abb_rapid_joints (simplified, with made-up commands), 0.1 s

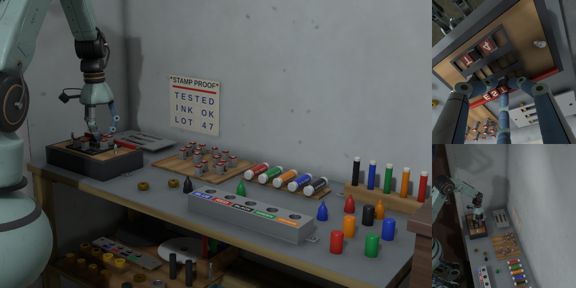R joints -36 23 111 -14 40 7, 357 250 85, 2 -6 -100, 77 63 -2, 24, tips 0 -21 147, 17 10 146, -18 10 147. Torso joints 238. Base. Camera -409 -1071 517, 65 70 -29, 74 -68 1
MoveAbsJ [-35.6,22.9,111.2,-14.3,40.0,7.2], v10, fine, tool0;
g_MoveTo 24.3;
Set_thumb [0.0,-20.7,146.5];
Set_index [16.9,9.6,145.9];
Set_middle [-17.5,10.3,146.5];
Set_torso [238.5];
Set_base [0.0,0.0,0.0];

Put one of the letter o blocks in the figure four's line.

MoveAbsJ [-35.6,22.6,111.1,-14.2,40.4,7.1], v20, fine, tool0;
g_MoveTo 24.9;
Set_thumb [0.0,-20.3,146.8];
Set_index [18.1,10.1,146.8];
Set_middle [-17.9,10.7,146.7];
Set_base [-0.1,0.0,0.0];
